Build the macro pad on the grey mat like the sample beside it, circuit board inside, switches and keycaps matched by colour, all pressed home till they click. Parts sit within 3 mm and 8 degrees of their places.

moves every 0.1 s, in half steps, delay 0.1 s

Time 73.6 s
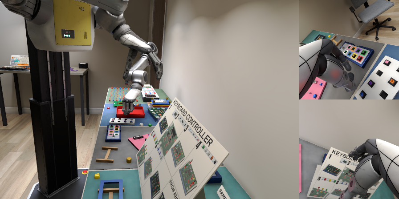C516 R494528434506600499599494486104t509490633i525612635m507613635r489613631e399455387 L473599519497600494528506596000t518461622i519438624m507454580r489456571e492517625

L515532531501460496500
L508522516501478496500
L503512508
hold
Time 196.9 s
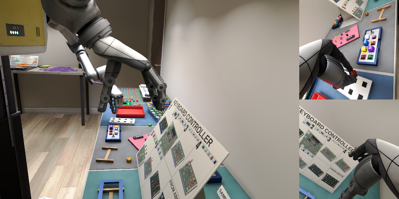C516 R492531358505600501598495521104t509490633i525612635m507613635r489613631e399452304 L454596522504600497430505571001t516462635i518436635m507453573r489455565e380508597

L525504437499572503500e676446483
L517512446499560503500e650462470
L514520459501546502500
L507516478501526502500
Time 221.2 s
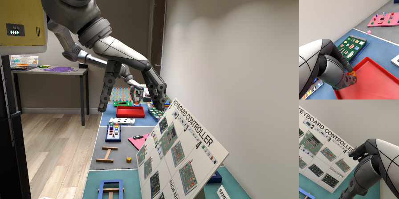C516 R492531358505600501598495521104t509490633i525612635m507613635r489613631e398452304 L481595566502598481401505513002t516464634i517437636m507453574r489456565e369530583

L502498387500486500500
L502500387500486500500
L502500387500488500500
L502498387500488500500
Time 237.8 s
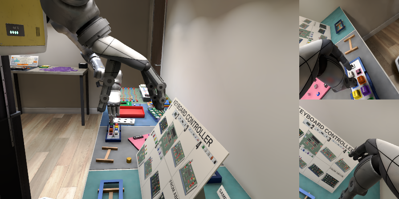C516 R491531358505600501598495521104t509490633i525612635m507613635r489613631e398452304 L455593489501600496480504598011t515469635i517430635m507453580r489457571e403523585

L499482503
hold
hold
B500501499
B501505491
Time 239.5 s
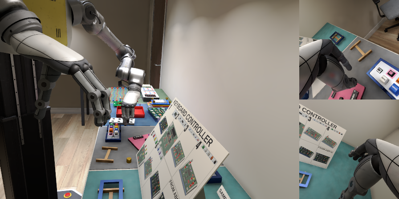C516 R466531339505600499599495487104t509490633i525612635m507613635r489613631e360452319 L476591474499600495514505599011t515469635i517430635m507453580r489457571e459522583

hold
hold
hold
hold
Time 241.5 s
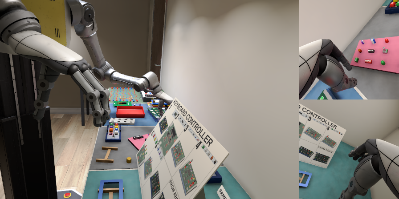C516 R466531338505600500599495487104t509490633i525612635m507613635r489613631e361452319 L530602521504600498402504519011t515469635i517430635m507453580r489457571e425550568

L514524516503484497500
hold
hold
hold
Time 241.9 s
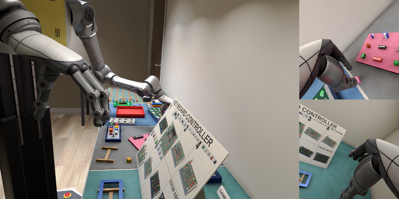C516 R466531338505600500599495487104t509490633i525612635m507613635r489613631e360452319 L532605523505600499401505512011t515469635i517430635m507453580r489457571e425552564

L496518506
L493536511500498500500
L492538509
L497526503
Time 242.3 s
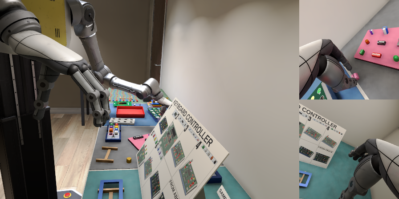C516 R466531338505600500599495487104t509490633i525612635m507613635r489613631e360452319 L532611524505600499401505511011t515469635i517430635m507453580r489457571e423553563

L498514501
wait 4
L499502503t500501499
hold
hold
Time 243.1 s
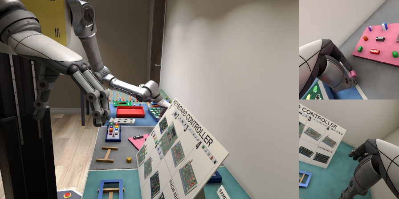C516 R466531338505600500599495487104t509490633i525612635m507613635r489613631e361452319 L532613524505600499401505511011t515469634i517430635m507453580r489457571e423554562

hold
Lt500501501
Lt500497501i500503501
hold
Lt501496500i501505500
Lt501494500i501507500
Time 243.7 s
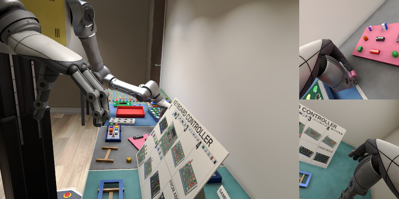C516 R466531338505600500599495487104t509490633i525612635m507613635r489613631e361452319 L531613525505600499401505511009t515468635i517432636m507453580r489457571e423554562

hold
Lt501495500
Lt500496499i500505499
Lt501494498i501507498m500500497r500500497
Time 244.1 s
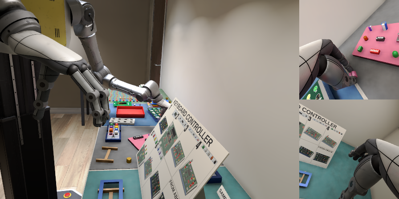C516 R466531338505600500599495487104t509490633i525612635m507613635r489613631e361452319 L531613525505600499401505511004t516465635i517437636m507453580r489457571e423554562

L498498501
L498494501t501492498i501508498m500500496r500500497
L499486503t501492498m500500497r500500497
L499478503m500500497
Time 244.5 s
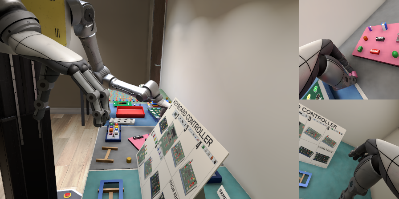C516 R466532338505600500599495487104t509490633i525612635m507613635r489613631e361452319 L531612525505600499401505511003t516465635i517438636m507453577r489457568e423554562

L498470501
L497462499500502500500t500493498m500500498r500499498
L487458494500520500500
L475458487500542500500
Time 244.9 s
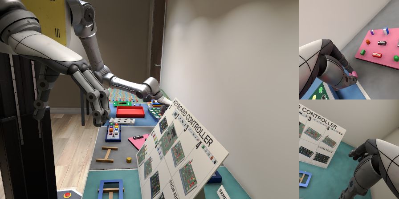C516 R466531338505600500599495487104t509490633i525612635m507613635r489613631e360452319 L531607525505600499401505512002t516465635i517439636m507453574r489456566e423552564

L462456481500564500500
L454456476500576500500e549390619
L451466472498584501500e570370613
L449482473499586503500
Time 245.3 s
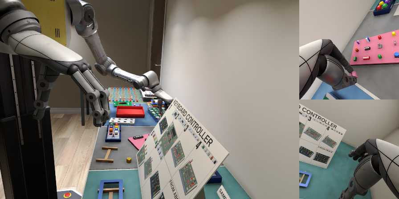C516 R466531339505600500599495487104t509490633i525612635m507613635r489613631e360452319 L523597520505600499417505555002t516465635i517439636m507453573r489456564e432531588

L450492471497586503500
L450496471497584503500
L451496474499584503500e637360504
L452496478501582502500e618394481
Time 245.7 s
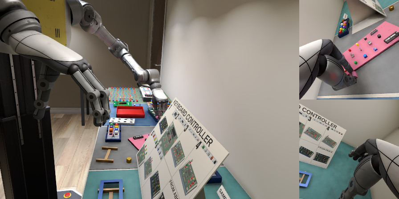C516 R466531339505600499599495487104t509490633i525612635m507613635r489613631e361452319 L514596514503600496457505590002t516465635i517439636m507453573r489456564e449510597

L452496478499582503500e586446469
L449496473499584503500
L447494467499586503500
L449496469499586503500
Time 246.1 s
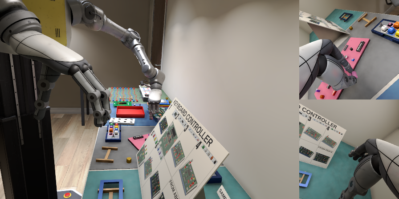C516 R466531339505600500599495487104t509490633i525612635m507613635r489613631e360452319 L503596508501600496521504598003t516465635i517439636m507453573r489456564e468498591

L449498469499586504500
L449498469501586504500t500493498
L452498470501586502500t500493498
L452498470501584502500t500493498
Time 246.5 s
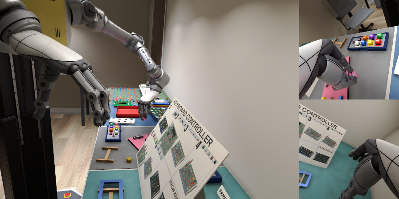C516 R466531339505600499599495487104t509490633i525612635m507613635r489613631e360452319 L494596503497600496567505574003t516465635i517439636m507453573r489456564e473503584

L449498469503584501500t500493499
L449498469502584499500t500493499
L449498469500584500500t500492498
L449498469501586502500t500493498i501506498
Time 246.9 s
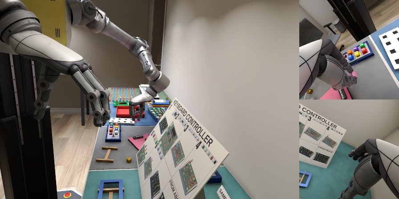C516 R466531338505600499599495487104t509490633i525612635m507613635r489613631e360452319 L483596497496600499599505516003t516465635i517439636m507453573r489456564e482512569

L449498469503586501500t500494498i501505498r500500501
L451498468502584499500t500495499m500500501
L449500469502584499500t500494498i501506498r500500502
L449500469502584499500t500493498i501507498r500500501e529524410
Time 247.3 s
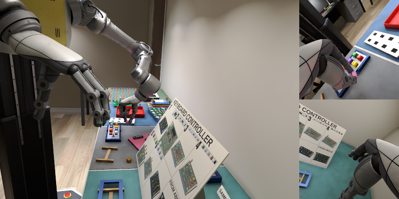C516 R466531338505600500599495487104t509490633i525612635m507613635r489613631e360452319 L473596490496600502591505458003t516465635i517439636m507453574r489456565e488518553

L449498469500584500500t500492498r500500499e546498398
L450498471500584500500t500492498m500500499e559472383
L451506472502582499500t500493499e549476378
L456514475502576499500t500493499e532484377
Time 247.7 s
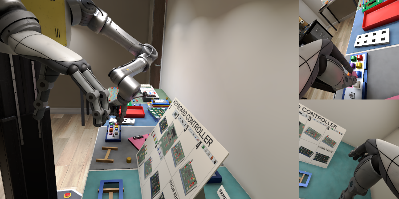C516 R466531338505600499599495487104t509490633i525612635m507613635r489613631e360452319 L463596484498600504551505414002t516465635i517439636m507453574r489456565e497516531

L462520481501558502500t500493498e520488396
L475518489501540502500t500492498e512488422
L486512496500520500500t500493498e505494458
Lt500493498
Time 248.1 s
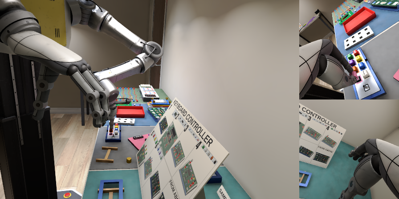C516 R466531338505600500599495487104t509490633i525612635m507613635r489613631e360452319 L456600480500600506515506401002t516465635i517439636m507453573r489456565e500514515

Lt500493498
Lt500493498
L499502504t500493498
L499516509498496501500t500493498
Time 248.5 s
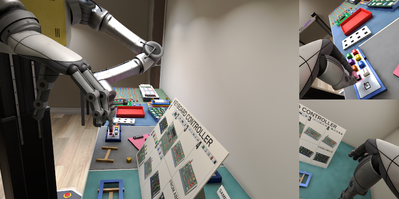C516 R466531338505600500599495487104t509490633i525612635m507613635r489613631e360452319 L456600480500600505514505401003t516465635i517439636m507453573r489456565e500514515

L496530512498492501500t500493498
L497530510t500493498
L498522507t500493498
L499510503t499493498
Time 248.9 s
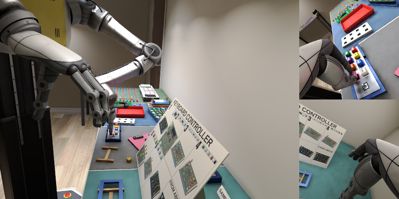C516 R466531338505600500599495487104t509490633i525612635m507613635r489613631e360452319 L456606482499600505517505402003t516465635i517439636m507453573r489456565e498517517

L499504503t499493498
Lt500492498
Lt499492498
Lt499492498
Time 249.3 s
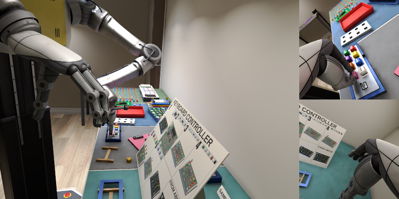C516 R466532338505600500599495487104t509490633i525612635m507613635r489613631e360452319 L456607482499600505517505402003t516465635i517439636m507453573r489456565e498517517

Lt499492498
L499500503500498500500t499492498
Lt499492498
Lt499492498
L499498504t499492498
Lt499492498
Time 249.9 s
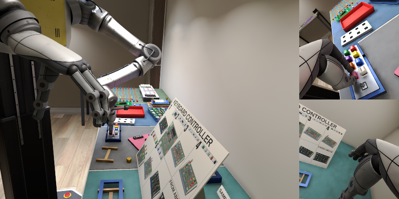C516 R466531338505600500599495487104t509490633i525612635m507613635r489613631e360452319 L456607482499600505518505402003t516465635i517439636m507453573r489456565e498517517

Lt499492498
L499500503t500492498
L500500500t500496499i501503499
L501500496t500501500i500501500
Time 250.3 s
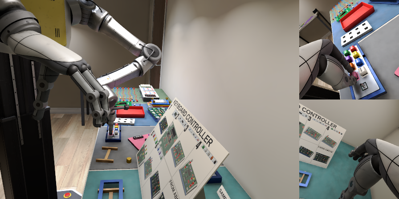C516 R466532338505600500599495487104t509490633i525612635m507613635r489613631e360452319 L456607482499600505518505402003t516465635i517439636m507453573r489456565e498517517

L500498494i500499500
L499494496t500501500
L499490498t500501500i500500499
L500484500t500502500i500500499
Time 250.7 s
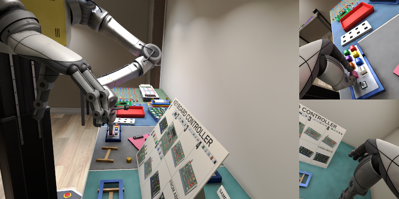C516 R466531338505600500599495487104t509490633i525612635m507613635r489613631e360452319 L456606481499600505518505402005t516466635i517436636m507453573r489456565e498517516

L501484502t499505500i499496499
Lt500503500i499493500m500500502r500501503
L499498503t500501500i499494500r500501505
Lt501498500i500498500m500500502r500501505
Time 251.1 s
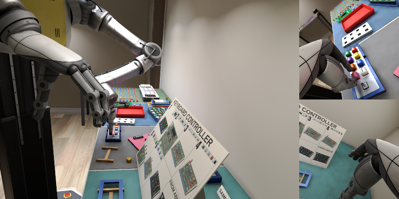C516 R466531338505600500599495487104t509490633i525612635m507613635r489613631e360452319 L456604481499600505518505402011t515470635i517433635m507453574r489456565e499516516

Lm499500502r500500503
L499498503498500501500t501494500i500504500m499500505r500500502
L497498503496500499500t501493500i500505500
L497500505493500498500t501494500i500505500m500500503
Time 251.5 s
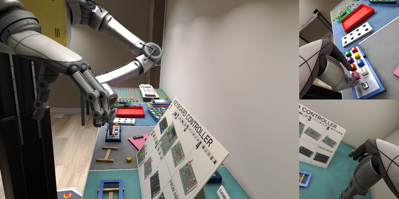C516 R466531338505600500599495487104t509490633i525612635m507613635r489613631e360452319 L456604481499600504518505402008t516467635i517432636m507453577r489457571e499516516

Lt501494500i501505500
Lt501494500i501505500
Lt501494500i501505500
Lt501495500i500505500
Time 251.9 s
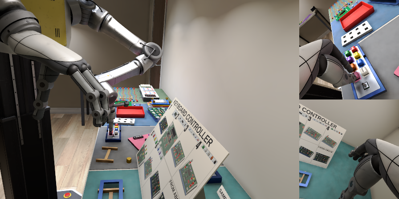C516 R466531338505600500599495487104t509490633i525612635m507613635r489613631e360452319 L456604481500600501518501402000t517459635i518439636m507453580r489457571e499516518

Lt500498500i500505500
L499506503t501494498i501506498m500500499r500500499
L499518503t501490497i502509497m500500497r500500497
L499526503t501491497i501508497m500500496r500500497
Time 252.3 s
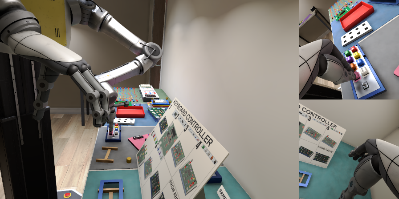C516 R466532338505600500599495487104t509490633i525612635m507613635r489613631e360452319 L456604481500600501518501402000t517456635i518443636m507453580r489457571e499516518

L499526503t501492498i501507498r500500497
L499528503t501488496i501511496m500500497r500500497
Lt501487495i502513495m500500497r500500497
L499526504501500502500t501487495m500500497r500500497
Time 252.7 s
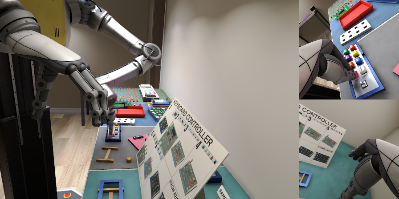C516 R466531338505600500599495487104t509490633i525612635m507613635r489613631e360452319 L456606481500600502518502402000t518454635i518443636m507453576r489457567e498517518

Lt501487496m500500497r500499497
Lt501487496m500500497r500499497
L499514504t501490496i502510496r500500499
L499496504t499500498i500501498m500500502r500501503
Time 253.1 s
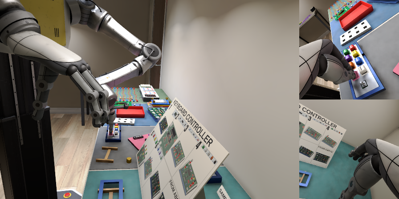C516 R466532338505600500599495487104t509490633i525612635m507613635r489613631e361452319 L456606481500600502518502402000t518454635i518443636m507453572r489456563e498517517

L499482504t498511500i499491500m500500506r500501506
L499470503t498515500i499487500m500500504r500500508
L501460496500490500500i499489501m500500502
L507450483500472500500i499494500m500500502
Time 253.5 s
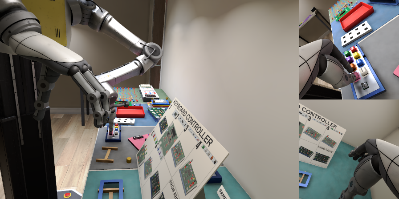C516 R466532338505600500599495487104t509490633i525612635m507613635r489613631e360452319 L456603481500600502518502402002t516463634i517435635m507453576r489457569e499515518

L516452471500452500500
L524466460500436500500m500500502
L529484454501426502500m500500502
L528494452501422502500m500500502
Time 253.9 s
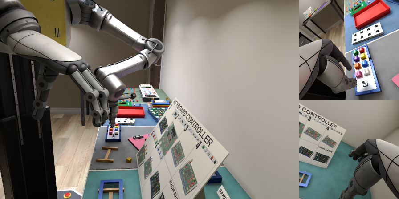C516 R466531338505600500599495487104t509490633i525612635m507613635r489613631e360452319 L459594475500600502547502412012t515469634i516430635m507453578r489457571e502510520

L526500453500422500500
L527500455500422500500
L529500454498424501500
L529500454498424501500
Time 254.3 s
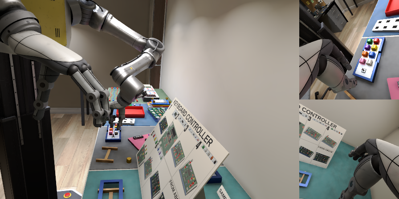C516 R466531338505600500599495487104t509490633i525612635m507613635r489613631e360452319 L466594464498600502590503456012t515470634i516429635m507453580r489456571e501510527

L526502453498422501500
L526500453498422501500
L526500453498424501500
L527500455497424499500
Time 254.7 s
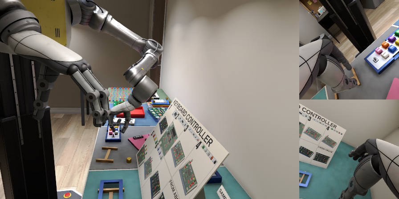C516 R466531338505600500599495487104t509490633i525612635m507613635r489613631e360452319 L470594455496600501600503502012t515470634i516429635m507453580r489456571e500511531

L526500453497422499500
L524502454497422499500
L524502454497422499500
L527502455497422499500
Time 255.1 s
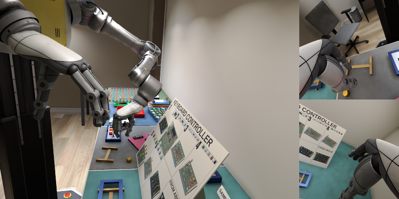C516 R466531338505600500599495487104t509490633i525612635m507613635r489613631e360452319 L476594444497600499584503554012t515470634i516429635m507453580r489456571e496515538

L525510456497424499500
L523524454497428499500
L516536461497438499500
L512542473497452497500
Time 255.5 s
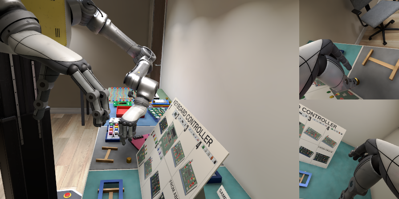C516 R466531338505600500599495487104t509490633i525612635m507613635r489613631e360452319 L482596435497600498545503589012t515470634i516429635m507453580r489456571e490523541

L506536485497472497500
L501520496497488497500
L497506499
hold
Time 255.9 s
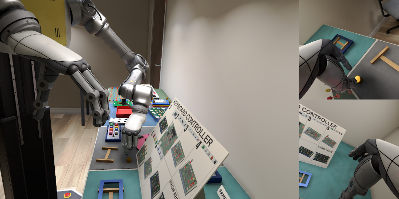C516 R466531338505600500599495487104t509490633i525612635m507613635r489613631e360452319 L484603430498600496523504597012t515470634i516429635m507453580r489456571e481533541

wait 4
L498498501
hold
hold
hold
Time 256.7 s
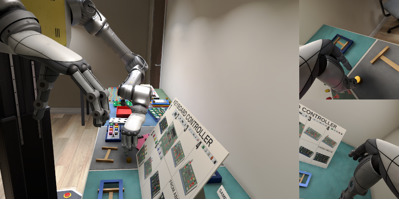C516 R466531338505600500599495487104t509490633i525612635m507613635r489613631e360452319 L484603430499600496523505597012t515470634i516429635m507453580r489457571e481534541

L501522504t500503500i500497500
L504542505
L502544506
L501530504
